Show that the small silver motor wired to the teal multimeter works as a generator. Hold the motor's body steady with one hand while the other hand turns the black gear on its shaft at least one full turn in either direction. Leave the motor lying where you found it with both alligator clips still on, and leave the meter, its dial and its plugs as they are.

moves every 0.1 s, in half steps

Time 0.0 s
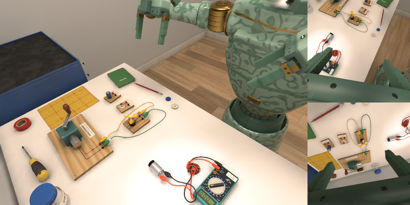C544 R489570403477590464569489429110e492564480 L556568344437573526551514585110e628566281

hold
R502506493 L495512498504496499500
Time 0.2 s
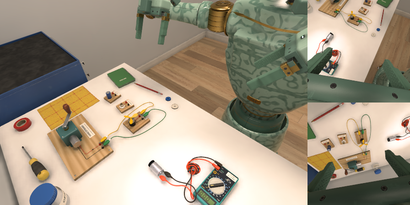C544 R489570403477590464569489429110e492564480 L556568344437573526551514585110e628566281

R499518481500500500496 L486532491507490497500
R497532465500496500500 L475548484514484492500
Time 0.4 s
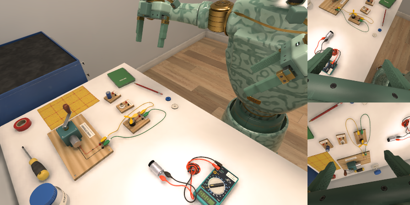C544 R489572402477590464569489429106e492565479 L554571343436573526548511587110e628568281

R495546448501494502500 L467558481520478490497
R490552440501488502500 L465556481522474490500
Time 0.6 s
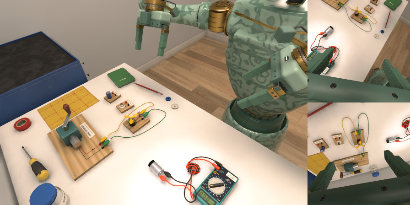C544 R489578394478591464572490431106e490567475 L550579341437573526539500592107e628573281

R485552433501480504496 L467550481524472489500
R484546436501474504500 L470540484524472489500
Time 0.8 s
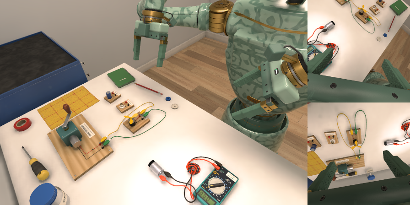C544 R487584387480591463578492438102e488570471 L546584339438574526528490595107e628577281

R484538442501472504500 L471536485524472489500
R483530451500470506500 L473530487522472490500
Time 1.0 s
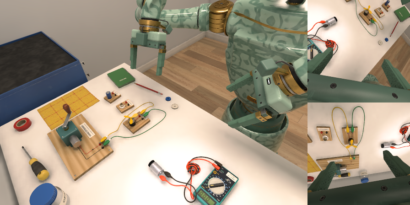C544 R485588381483591462584493447102e487573466 L542588337438574527517480596107e627580282

R483526455500470506496 L473528487521472488497
R485520461500470506500 L474524488523472487500
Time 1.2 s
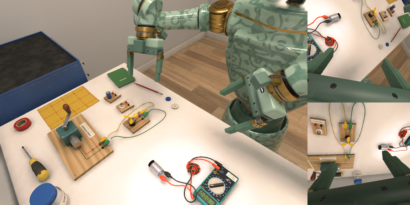C544 R483591376486591460590495457098e487574463 L539591336439575526506471596104e626582282

R487516466500470506500 L476524488524472489500
R489514470498470505500 L478520487522472490500
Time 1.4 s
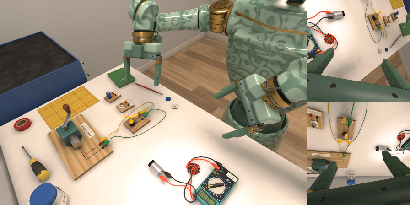C544 R482593372488590459594497467098e486575461 L537594334440575527494462592104e625583283

R489512472498470505497 L479518491522472490500
R490510474498470507500 L477518492522472490500
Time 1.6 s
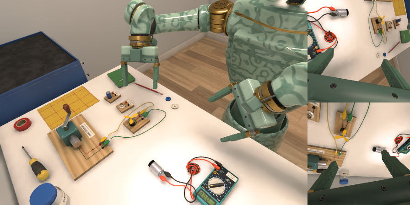C544 R480595369492590457598499479095e486576459 L534596333440576527483455588104e624584283

R491508476498470507500 L479516489521472488497
R491508478497470508500 L479514489521470488500
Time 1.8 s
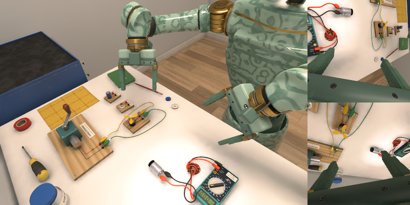C544 R479596366495590456600501490095e486577457 L532598331441576527471449581101e623584284

R492508479497470508496 L479514491522470490500
R495506481497470508500 L480512493522472490500
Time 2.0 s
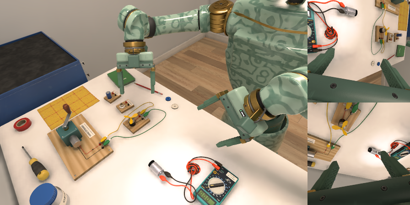C544 R479597364497589454600504502091e486577456 L529600331441576527460444573101e621585284

R495504481497470508500 L482512492521472488500
R493506481497470508500 L482510492521472488500
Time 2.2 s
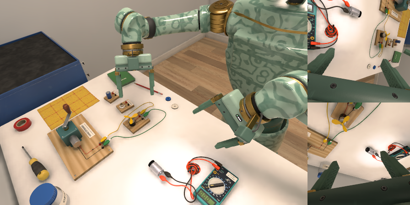C544 R478597362500588453599507514091e485577455 L527601330442577527450441563101e620585285

R494506483497472508496 L482510492522472490496
R496504484497472508500 L484510491522470490500
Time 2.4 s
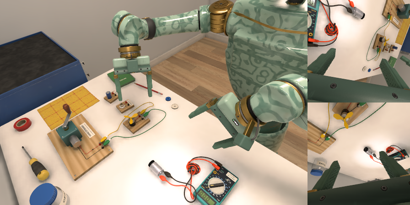C544 R477598360502588452597509522087e485578453 L525602329442577527443438555097e619585285

R496502484495470508500 L484510493521470488500
R496504484494470507500 L483508494521470488500
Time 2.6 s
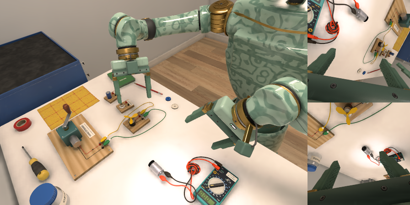C544 R477599358506587451593513535087e485578452 L523604328443578527433437539097e618585285

R494506485494472507496 L483510494521472488500
R497504486493472509500 L484510493521472488500
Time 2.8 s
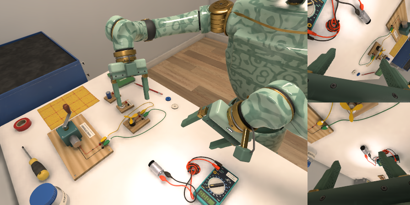C544 R476600356509586450588517544083e485578451 L521605327444578527426438527097e616584286

R499502487493470509500 L486508492519470488497
R498502488493470509500 L487506494519470488500
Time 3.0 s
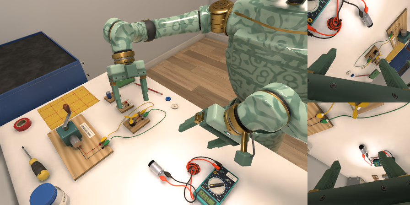C544 R476600355512585449582521554083e485578450 L519606326445579527421440513094e615584286

R498502488493472509496 L485506495521470488500
R498502488491472510500 L484506493521470488500
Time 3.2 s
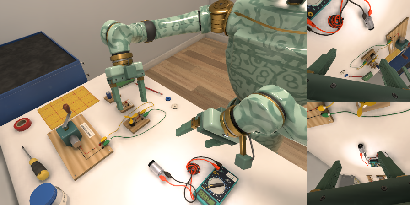C544 R475600353515584448574525562079e485579449 L518607325445579527417444499094e614584287

R499502487491472510500 L487506494519470488500
R499502487491472510500 L488506496519470488500
